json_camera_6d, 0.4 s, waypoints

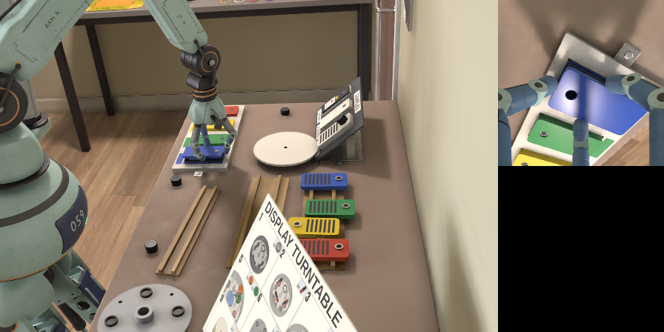R -97 -44 1531, 7 84 53, -99 -1 15, 57, tips 0 -36 146, 32 19 147, -32 18 147. Base. Camera 803, -10 -84 -53
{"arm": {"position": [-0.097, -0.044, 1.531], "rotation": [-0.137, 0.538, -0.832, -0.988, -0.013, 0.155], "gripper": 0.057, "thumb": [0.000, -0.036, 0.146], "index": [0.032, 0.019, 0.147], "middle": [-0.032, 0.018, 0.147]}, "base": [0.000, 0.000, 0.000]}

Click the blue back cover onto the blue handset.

{"arm": {"position": [-0.096, -0.038, 1.535], "rotation": [-0.137, 0.539, -0.831, -0.987, -0.006, 0.159], "gripper": 0.042, "thumb": [0.000, -0.033, 0.145], "index": [0.026, 0.017, 0.146], "middle": [-0.026, 0.017, 0.146]}, "base": [0.000, 0.000, 0.000]}
